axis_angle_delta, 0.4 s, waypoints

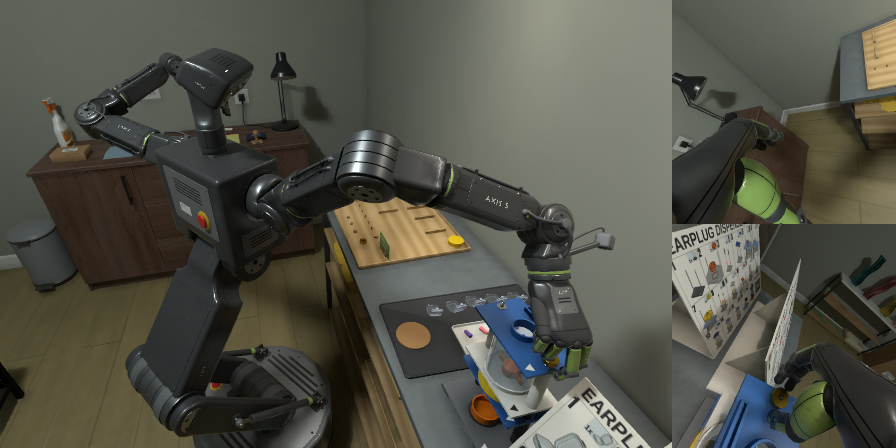R 120 -771 274, 0 3 -100, -66 -75 -3, 30, tips 14 24 125, 24 69 126, 5 69 126, -10 42 58, -22 41 52. L 313 482 385, 0 0 -100, -100 0 0, 96, tips 15 12 123, 21 -106 124, 4 -106 125, -13 -107 122, -28 -104 102. Base. Camera -415 -793 815, 61 57 -55, 67 -74 -3

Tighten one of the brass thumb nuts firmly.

right position: -0.2 0.2 0.0; rotation: -0.01 -0.03 1.00 48.2; gripper: 3.3; thumb: 0.1 -0.1 0.0; index: 0.0 0.2 0.0; middle: 0.1 0.3 0.0; ring: 0.0 -0.1 0.5; little: 0.1 -0.1 0.5
left position: -0.1 0.1 0.0; rotation: -0.99 0.09 0.13 0.1
base: 0.0 0.0 0.0
